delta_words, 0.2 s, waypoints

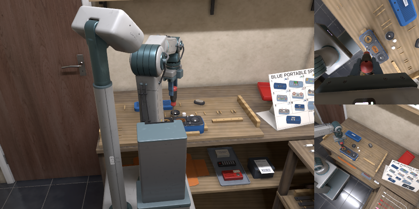R 62 553 1102, 1 100 -2, 45 1 89, 31. Base. Camera 820, -1 49 87, 100 2 0

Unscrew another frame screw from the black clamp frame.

R down 10 cw 17 close 31 B500500500
